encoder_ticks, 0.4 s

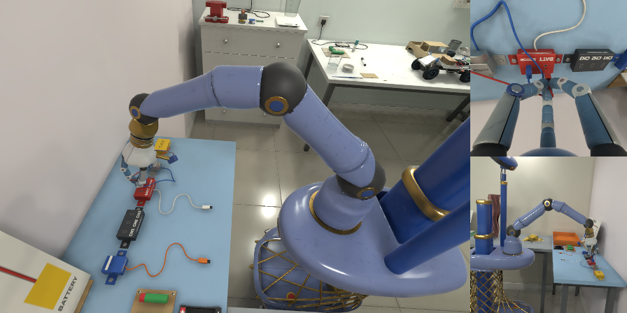R joints -1 43 -14 75 28 51 -87, 681 -28 79, 27 17 -95, 40 87 27, 1, tips 0 -8 146, 9 5 146, -7 2 146. Torso joints 448. Base. Camera 389 373 635, -1 -69 -72, -100 -5 6
2036,2533,1892,2906,2363,2630,1058,1,0,-8,146,9,5,146,-7,2,146,448,0,0,2048

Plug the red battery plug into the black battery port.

2031,2522,1892,2931,2367,2601,1060,0,0,-4,144,5,0,143,-4,2,144,448,0,0,2048
